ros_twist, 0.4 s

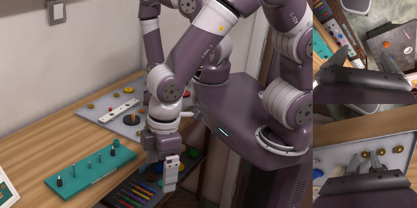R 186 -358 33, 0 0 -100, 82 57 0, 34. L 378 168 233, 0 0 -100, 0 100 0, 94. Base. Camera 623 717 743, -33 -81 -48, -93 36 5

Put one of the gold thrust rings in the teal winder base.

right_twist: {linear: {x: 0.000, y: 0.001, z: -0.018}, angular: {x: 0.00, y: 0.00, z: 0.00}}
right_gripper: {position: 0.034}
left_twist: {linear: {x: 0.000, y: 0.000, z: 0.000}, angular: {x: 0.00, y: 0.00, z: 0.00}}
left_gripper: {position: 0.094}
cmd_vel: {linear: {x: 0.000, y: 0.000}, angular: {z: 0.000}}
